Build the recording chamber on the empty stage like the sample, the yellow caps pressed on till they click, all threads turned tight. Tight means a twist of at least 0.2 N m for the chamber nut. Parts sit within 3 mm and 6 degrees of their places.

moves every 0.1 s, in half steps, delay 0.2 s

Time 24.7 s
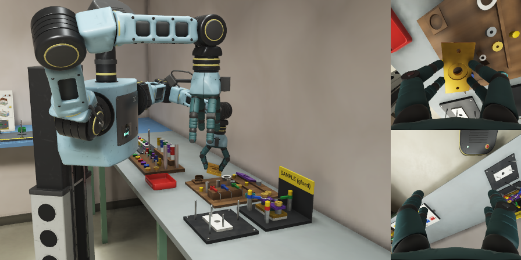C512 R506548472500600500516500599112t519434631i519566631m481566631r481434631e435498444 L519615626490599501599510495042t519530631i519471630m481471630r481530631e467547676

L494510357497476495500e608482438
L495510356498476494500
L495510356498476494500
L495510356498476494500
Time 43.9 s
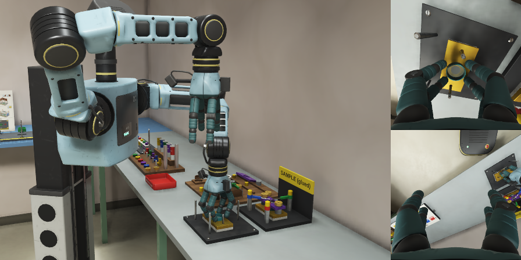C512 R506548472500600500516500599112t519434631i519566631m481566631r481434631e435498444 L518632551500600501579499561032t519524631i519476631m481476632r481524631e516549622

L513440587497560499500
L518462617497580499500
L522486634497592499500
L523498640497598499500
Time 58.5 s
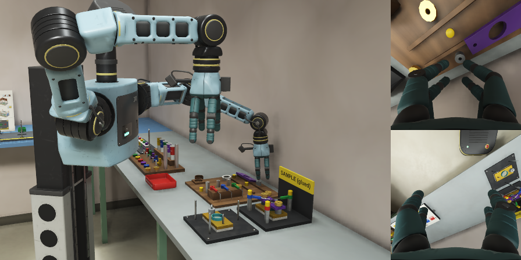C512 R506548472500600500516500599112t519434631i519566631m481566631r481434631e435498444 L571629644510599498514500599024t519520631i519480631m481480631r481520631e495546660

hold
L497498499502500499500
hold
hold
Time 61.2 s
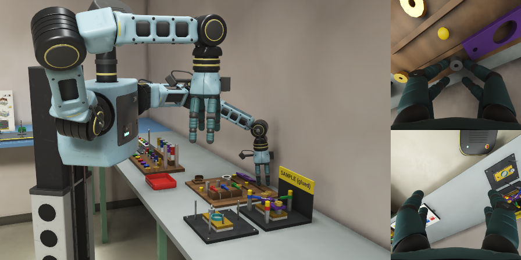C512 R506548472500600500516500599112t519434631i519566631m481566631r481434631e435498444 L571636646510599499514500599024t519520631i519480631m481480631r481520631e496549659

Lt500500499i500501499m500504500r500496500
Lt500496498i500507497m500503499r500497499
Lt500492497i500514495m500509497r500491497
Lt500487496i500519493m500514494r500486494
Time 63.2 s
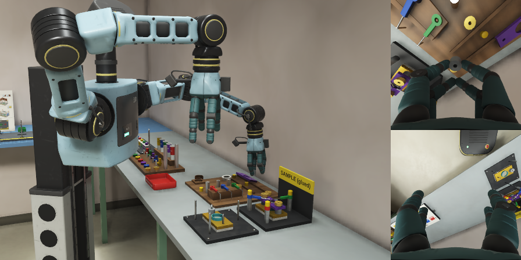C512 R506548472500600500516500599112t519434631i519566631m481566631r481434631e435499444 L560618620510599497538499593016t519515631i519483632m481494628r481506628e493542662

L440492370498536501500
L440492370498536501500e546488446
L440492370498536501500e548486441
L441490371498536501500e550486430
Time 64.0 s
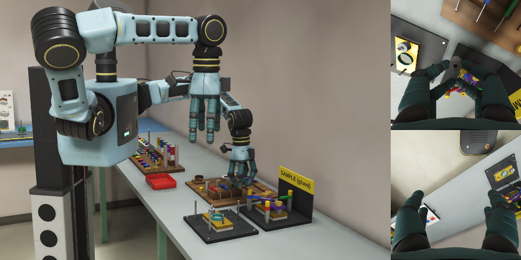C512 R506548472500600500516500599112t519434631i519566631m481566631r481434631e435498444 L541615576507599493572500570016t519515631i519483632m481494628r481506628e506538647

L441492371500536500500
L443492375498536501500
L449508390498532501500e523506402
L457524411497526499500
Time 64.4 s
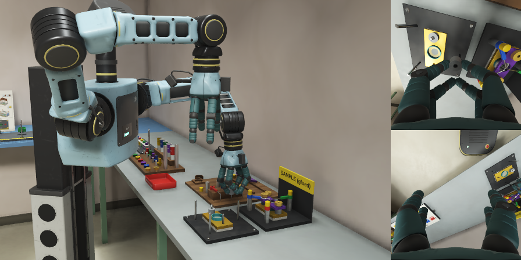C512 R506548472500600500516500599112t519434631i519566631m481566631r481434631e435498444 L532614555505600492585500553016t519515631i519483632m481494628r481506628e513538631

L472536442497516499500
L486538471
L495526492t500489497
hold
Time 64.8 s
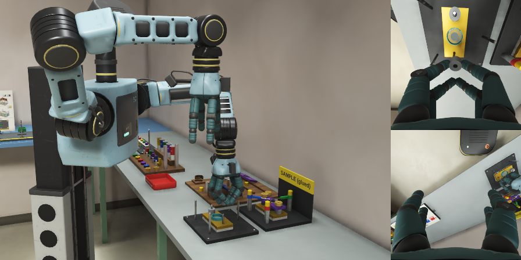C512 R506548471500600500516500599112t519434631i519566631m481566631r481434631e435498444 L524617538504600491592500539016t519515631i519483632m481494628r481506628e516539616

hold
hold
hold
hold
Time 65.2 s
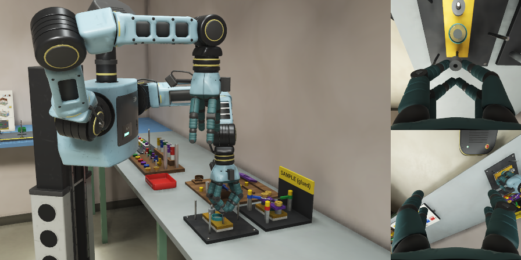C512 R506548472500600500516500599112t519434631i519566631m481566631r481434631e435498444 L524620537504599490592500538016t519515631i519483631m481494628r481506628e516541615

hold
L500500504
hold
hold
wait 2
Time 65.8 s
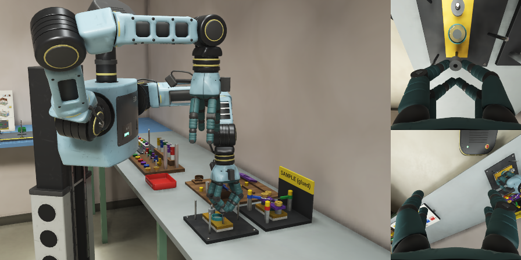C512 R506548472500600500516500599112t519434631i519566631m481566631r481434631e435498444 L524620537504599490592500538016t519515631i519483631m481494628r481506628e516541615

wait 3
L499506503
L499514503
L499516503
L499516503
L499518503
L499524503
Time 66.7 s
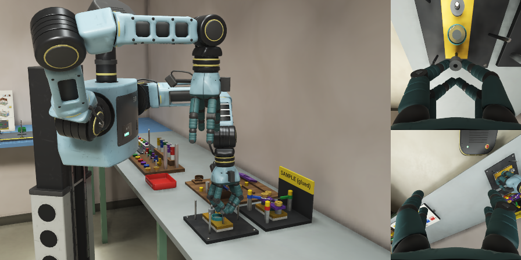C512 R506548472500600500516500599112t519434631i519566631m481566631r481434631e435498444 L524622537504599490592500538016t519515631i519483631m481494628r481506628e517542615

L499534503
L498538501
L498534501
L498526501
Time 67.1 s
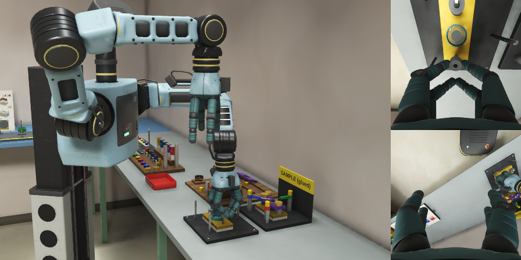C512 R506548472500600500516500599112t519434631i519566631m481566631r481434631e435498444 L524626537504599490592500538016t519515631i519483631m481494628r481506628e517544614

hold
L498506501
hold
hold
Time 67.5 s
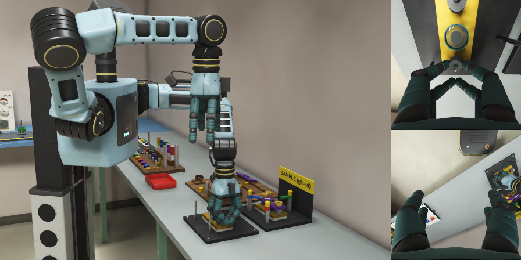C512 R506548472500600500516500599112t519434631i519566631m481566631r481434631e435498444 L524631537504599490592500538016t519515631i519483631m481494628r481506628e517547613

hold
Lt500494498i500510497m500503499r500497499
Lt500499500i500499500m500499500r500499500
Lt500502500i500498500m500498500r500502500
Lt500504500i500496500m500496500r500504500
Lt500511499i500491499m500488501r500513501
Lt500512499i500489499m500485502r500517502
Lt500508500i500493500m500485503r500515503
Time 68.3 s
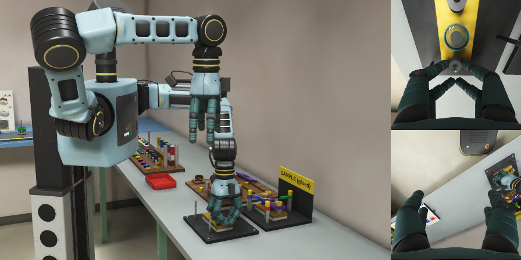C512 R506548472500600500516500599112t519434631i519566631m481566631r481434631e435498444 L524631537504599490592500538020t519518632i519481632m481491628r481508628e517547613

Lt500502500i500497500m500490502r500511502
hold
Li500501500m500497501
L498488504
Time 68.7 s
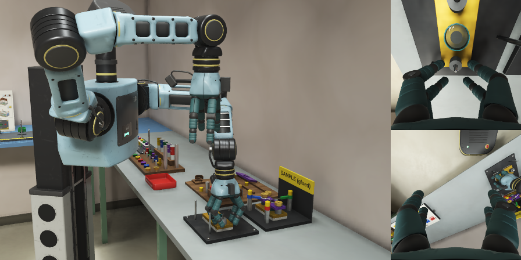C512 R506548472500600500516500599112t519434631i519566631m481566631r481434631e435498444 L524631537504599490592500538040t519528631i519472631m481477630r481523630e517547613

L498470504
L499444510500502500500m500499500r500501500
L501422523502504499500
L503416548503508501500
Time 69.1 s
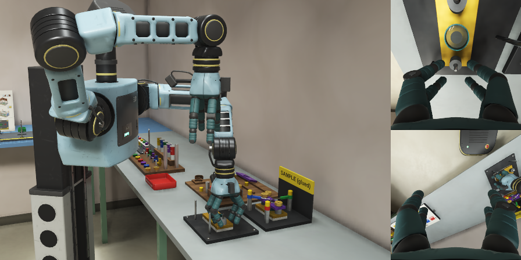C512 R506548472500600500516500599112t519434631i519566631m481566631r481434631e435498444 L524630537504599490592500538038t519527631i519473631m481474631r481526631e517546614

L505424578503512501500
L508446604503518501500e476464596
L510474622504520500500
L510496634506522501500
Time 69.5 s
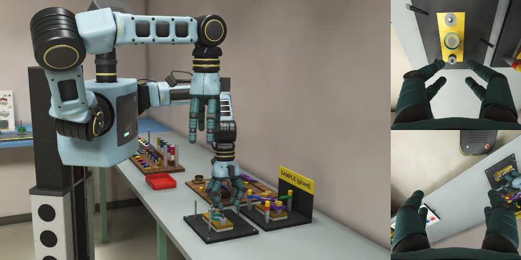C512 R506548471500600500516500599112t519434631i519566631m481566631r481434631e435498444 L525617544504600491594500535038t519527631i519473631m481473631r481527631e516540622

L509510639506522501500
L509514639506522501500
L509516639507522500500
L510516638507522500500
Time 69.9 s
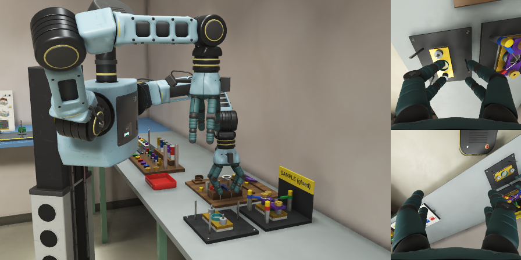C512 R506548472500600500516500599112t519434631i519566631m481566631r481434631e435498444 L527614564503600492597499523038t519527631i519473631m481473631r481527631e509537640

L509518639507522500500e424510589
L509518639506522498500e420512580
L509516639506522498500
L510516638506522498500
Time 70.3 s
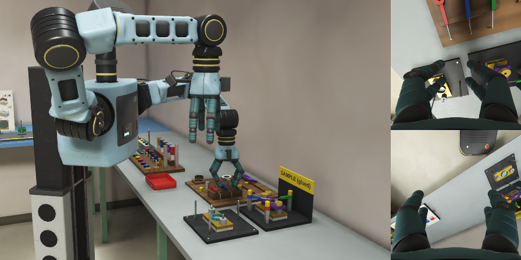C512 R506548472500600500516500599112t519434631i519566631m481566631r481434631e435499444 L528617587502600495599499511038t519527631i519473631m481473631r481527631e498540657

L509516639506522498500
L509518639506522498500
L509518639508522497500
L509518639508522497500
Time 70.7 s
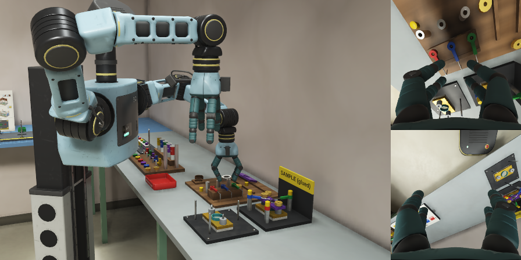C512 R506548472500600500516500599112t519434631i519566631m481566631r481434631e435499444 L530619610502600497600498498038t519527631i519473631m481473631r481527631e483543669

L509516639508522497500
L509516639506522498500
L509516639506522498500
L509516632505522497500
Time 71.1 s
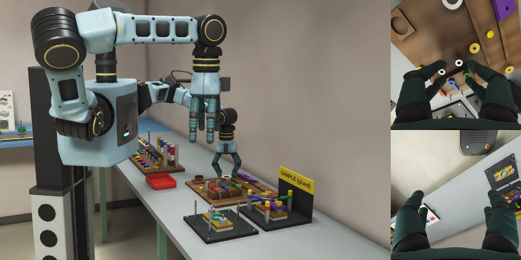C512 R506548472500600500516500599112t519434631i519566631m481566631r481434631e435499444 L532622633503600499599497485038t519527631i519473631m481473631r481527631e470547675

L507518619505520497500
L506520594505516497500
L501526561
L501524531
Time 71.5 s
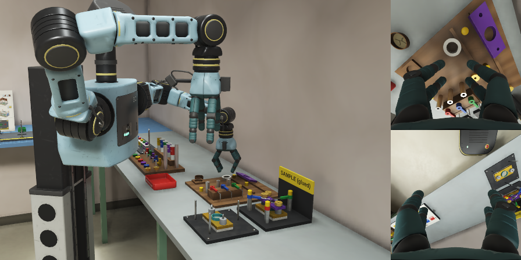C512 R506548472500600500516500599112t519434631i519566631m481566631r481434631e435498444 L534625655505600500596496473038t519527631i519473631m481473631r481527631e462548677

L498516511
hold
hold
hold
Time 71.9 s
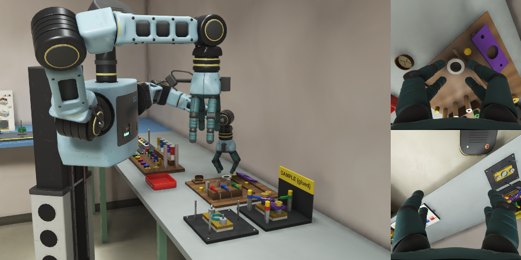C512 R506548472500600500516500599112t519434631i519566631m481566631r481434631e435498444 L534629663505600502595496469038t519527631i519473631m481473631r481527631e461549677

hold
hold
L499498498
L500498496
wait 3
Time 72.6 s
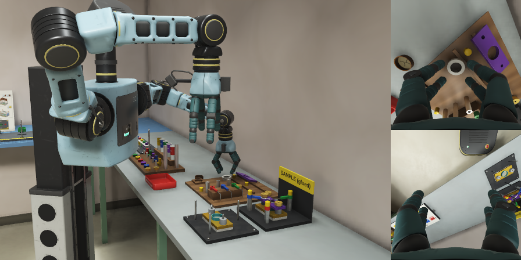C512 R506548472500600500516500599112t519434631i519566631m481566631r481434631e435498444 L534629663505600502595496469038t519527631i519473631m481473631r481527631e461549677

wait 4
L499510498502508499500
L498522497502514499500
L496528498502516499500
L497528499502512499500
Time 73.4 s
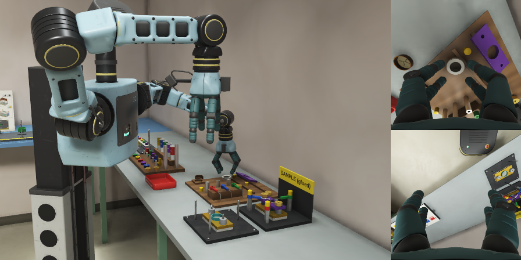C512 R506548472500600500516500599112t519434631i519566631m481566631r481434631e435498444 L535630662505600502595496468038t519527631i519473631m481473631r481527631e461549677

L498524501
L500518500
L499512498
hold
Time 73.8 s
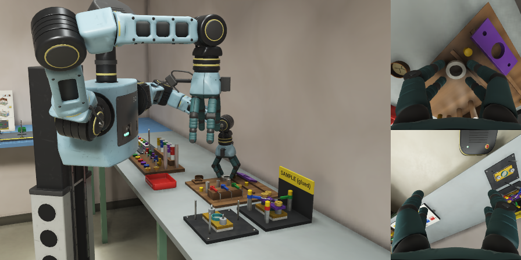C512 R506548472500600500516500599112t519434631i519566631m481566631r481434631e435498444 L534634662506600503592496461038t519527631i519473631m481473631r481527631e463549677

hold
hold
hold
Lt500489500i500511500m500511500r500489500
Lt500497499i500505499m500505499r500496499
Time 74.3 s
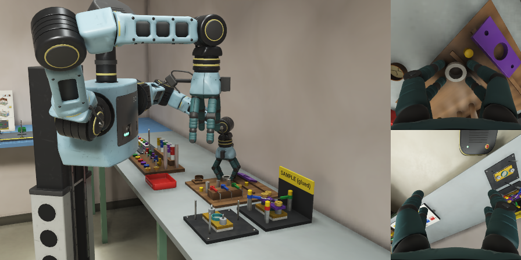C512 R506548472500600500516500599112t519434631i519566631m481566631r481434631e435498444 L535636662506600503592496461038t519527631i519473631m481473631r481527631e464549677

Lt500496500i500504500m500504500r500497500
Lt500495500i500506500m500505500r500496500
Lt500496500i500505500m500504500
Lt500495500i500505500m500505500
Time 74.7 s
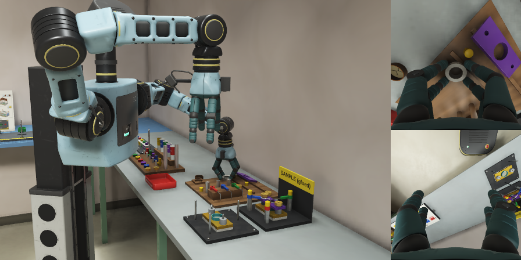C512 R506548472500600500516500599112t519434631i519566631m481566631r481434631e435498444 L535636662506600503592496461027t519522631i519479631m481479631r481522631e464549677

Lt500498499i500504498m500503499
Lt500494498i500509496m500509497r500492497
Lt500491497i500515494m500514495r500486495
Lt500490496m500514494r500485494
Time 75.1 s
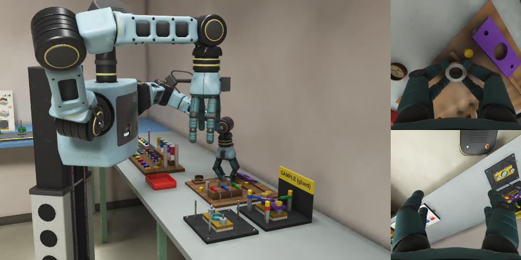C512 R506548472500600500516500599112t519434631i519566631m481566631r481434631e435498444 L535636662506600503592496461022t519519631i519481631m481481631r481520631e464549677

L497494499m500513495r500486495
L498486501
L499470498t499494498i500508498m500507498r500491497
L498452497
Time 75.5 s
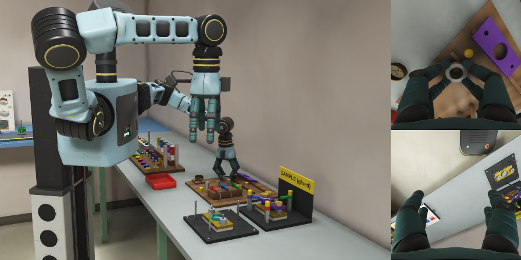C512 R506548472500600500516500599112t519434631i519566631m481566631r481434631e435498444 L535636662506600503592496461019t520518630i519483630m481483630r481519631e464549677

L497436481500498500500
L492422458500494500500i500509497m500509497
L487426425498490501500t499494498i500511496m500511496r500490496
L482446395499486503500t499493498i500513495m500512495r500489496
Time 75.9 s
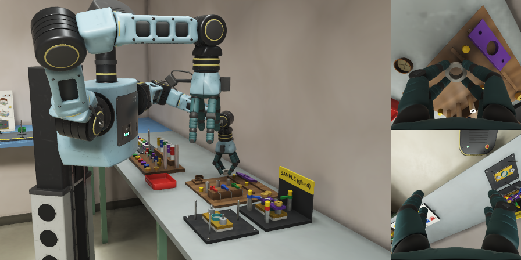C512 R506548472500600500516500599112t519434631i519566631m481566631r481434631e435498444 L534628661506600503592495462020t519518630i519482631m481482631r481519630e461549677

L479470371499484503500t499492498i500514495m500514495r500487496
L479488359499482503500
L475496354498480504500m500513495
Re500498500 L475500354497480502500r500487495e580482473
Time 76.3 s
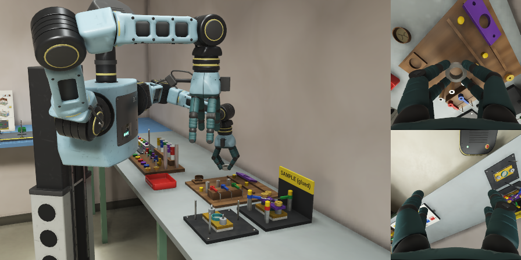C512 R506548472500600500516500599112t519434631i519566631m481566631r481434631e435498444 L532620643505600503595496469019t519518630i519483631m481482630r481519630e462548677

L475500354497480502500
L475498354497480502500
L475498354497480502500
L475500354497480502500
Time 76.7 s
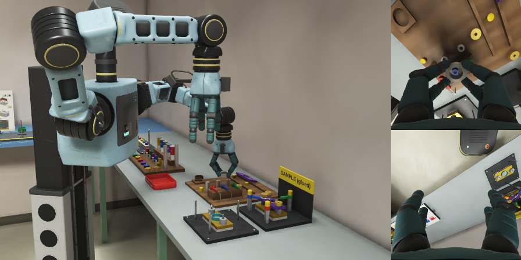C512 R506548472500600500516500599112t519434631i519566631m481566631r481434631e435498444 L529619620504600503598497480019t519518631i519483631m481482630r481518630e475545673

L475500354497480502500
L475500354497480502500e601490406
L474500353497480502500e597490395
L475500354497480502500e588492386
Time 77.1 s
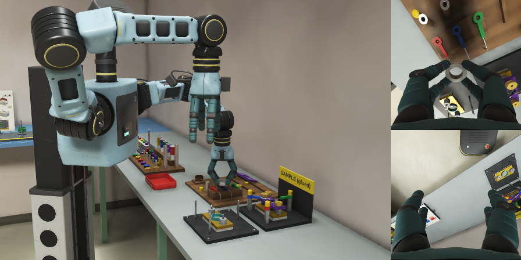C512 R506548472500600500516500599112t519434631i519566631m481566631r481434631e435498444 L525619596502600503600498492019t519518631i519483631m481482630r481518630e492543663

L475500354497480502500e578496381
L475500354496480500500
L476508363496482500500
L479522378496484500500
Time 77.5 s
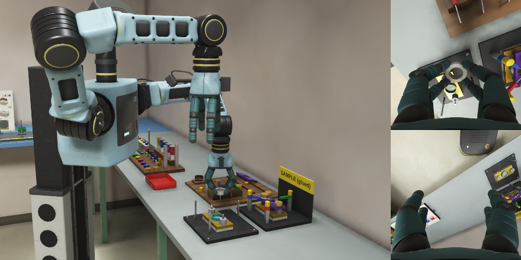C512 R506548472500600500516500599112t519434631i519566631m481566631r481434631e435498444 L522619572501600503600499503019t519518631i519483631m481482630r481518630e507541645

L483536411497488502500
L490542447
L495536477
hold
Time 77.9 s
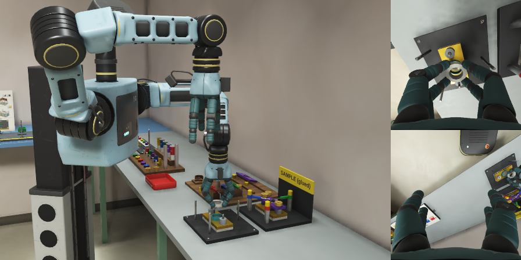C512 R506548471500600500516500599112t519434631i519566631m481566631r481434631e435498444 L518623553500600502599500512019t519518631i519483631m481482630r481518630e515544626

Lt499493497i500511496m500511496r500489496
Lt499495498i500508497m500508497r500492497
L498500501
hold
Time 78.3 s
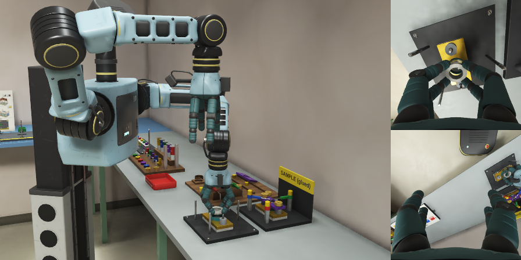C512 R506548472500600500516500599112t519434631i519566631m481566631r481434631e435498444 L518627551500600501599500513019t519518630i519483631m481482630r481518630e516547623

hold
hold
hold
L498500504
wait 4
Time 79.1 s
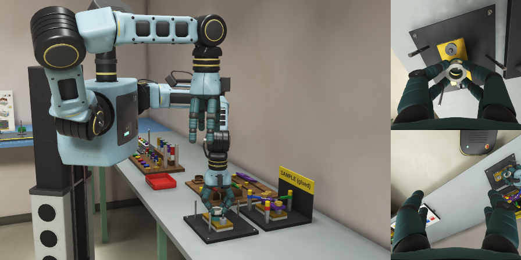C512 R506548472500600500516500599112t519434631i519566631m481566631r481434631e435498444 L518627551500600501599500512020t519518630i519482631m481482630r481519630e516547623

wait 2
L501506502
L501512502497500499500
L499516503
L499514503
L499512503
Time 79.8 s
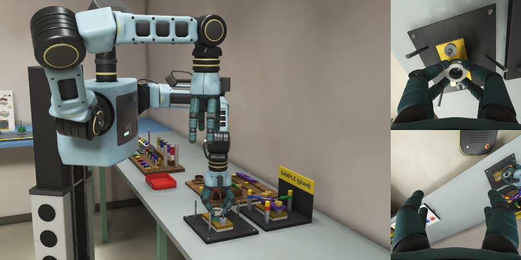C512 R506548472500600500516500599112t519434631i519566631m481566631r481434631e435498444 L518628551500600500599500512020t519518630i519482631m481482630r481519630e515547623

L499510503500500500500
L498508501
hold
hold
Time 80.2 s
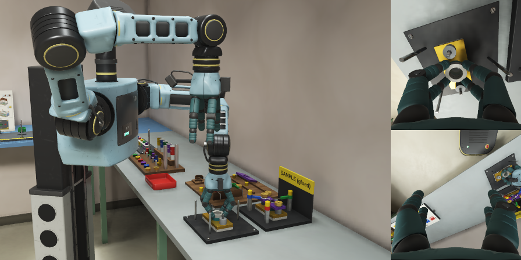C512 R506548472500600500516500599112t519434631i519566631m481566631r481434631e435498444 L519630551500600500599500512020t519518630i519482631m481482630r481519630e515549623

hold
Lt500497500i500505499m500505499r500496499
Lt500501500i500501500m500501500r500500501
Lt500502500i500498500m500498500r500502500
Lt500503500i500497500m500497500r500503500
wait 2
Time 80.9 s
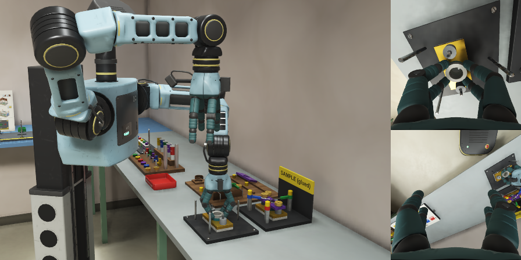C512 R506548472500600500516500599112t519434631i519566631m481566631r481434631e435498444 L518631551500600500599500512023t519520631i519480631m481481631r481521631e515549623

hold
Lt500501500i500498500m500499500
L499488503m500498500
L499468506t500501500r500501500
L505446518500492500500t500501500
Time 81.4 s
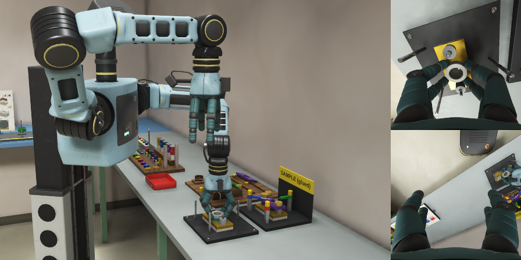C512 R506548472500600500516500599112t519434631i519566631m481566631r481434631e435498444 L518631551500600500599500512027t519522631i519478631m481478631r481522631e515549623

L513428539500482500500
L525434569500468500500
L538456599497454499500e467472593
L545482621497444499500
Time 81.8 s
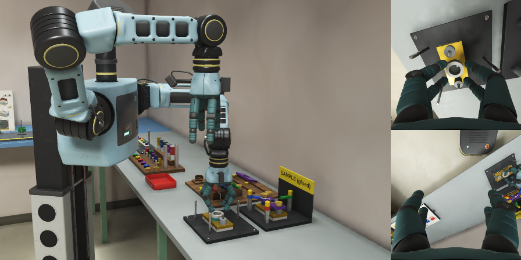C512 R506548472500600500516500599112t519434631i519566631m481566631r481434631e435498444 L519624553500600500599500516030t519523631i519477631m481477631r481523631e515546627

L548500631497440499500
L549508635499438498500
L549512635500438500500
L549512635500438500500
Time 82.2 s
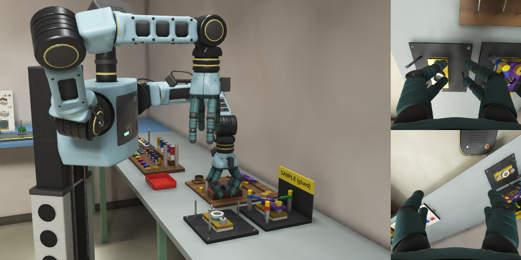C512 R506548472500600500516500599112t519434631i519566631m481566631r481434631e435498444 L526619571501600498590500543030t519523631i519477631m481477631r481523631e508542644

L549512632499438498500
L550510634501438497500
L550510634501438497500
Re504500502 L550510634501438497500e449502540
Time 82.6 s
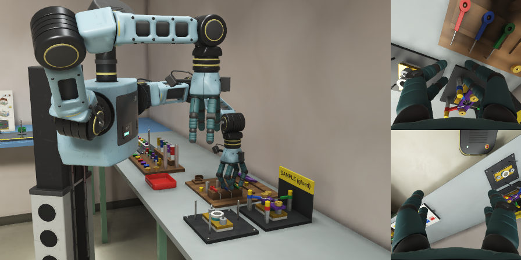C512 R506548472500600500516500599112t519434631i519566631m481566631r481434631e435498444 L535621594501600497569501572030t519523631i519477631m481477631r481523631e497544658

L549512632501438497500e457500533
L549510632502438496500
L549510632502438496500
L549510632503438498500
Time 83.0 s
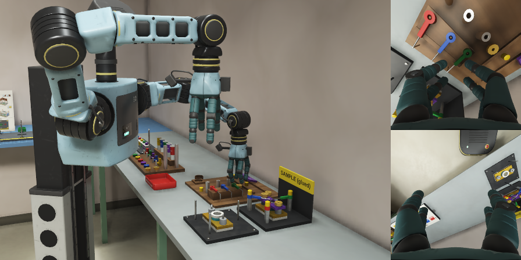C512 R506548472500600500516500599112t519434631i519566631m481566631r481434631e435498444 L543622616503600498539501592030t519523631i519477631m481477631r481523631e487545666

L549510632501438497500
L551510631501438497500
L549510632502438496500
L548512626503442498500
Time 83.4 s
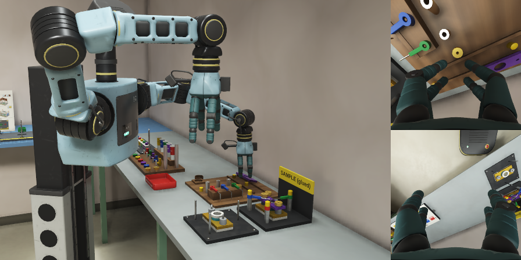C512 R506548472500600500516500599112t519434631i519566631m481566631r481434631e435498444 L552624638505600500504500600030t519523631i519477631m481477631r481523631e483546669

L545512614503446498500
L536516589503458498500
L522524557503472498500
L510524527
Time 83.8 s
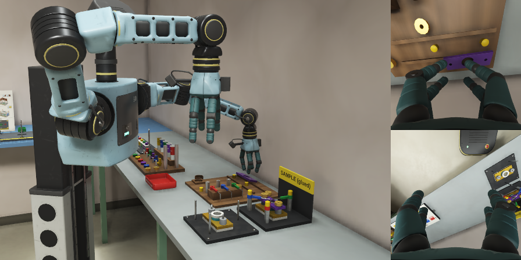C512 R506548472500600500516500599112t519434631i519566631m481566631r481434631e435498444 L560627660505600501470500595030t519523631i519477631m481477631r481523631e485547668

hold
hold
hold
hold
